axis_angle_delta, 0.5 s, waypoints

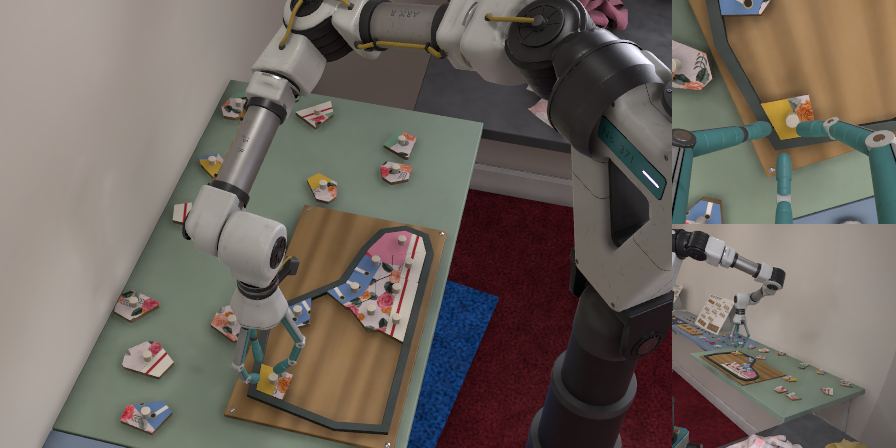R 409 -293 63, 0 0 -100, -1 100 0, 29, tips 0 -21 200, 18 10 200, -18 10 200. Base. Camera 714 613 1420, -29 -61 -73, -91 42 1

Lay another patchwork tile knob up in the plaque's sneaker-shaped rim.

position: 19.0 -2.7 -0.4; rotation: -0.23 0.93 -0.28 0.2; gripper: 2.9; thumb: 0.0 0.0 0.0; index: 0.0 0.0 0.0; middle: 0.0 0.0 0.0
base: 0.0 0.0 0.0
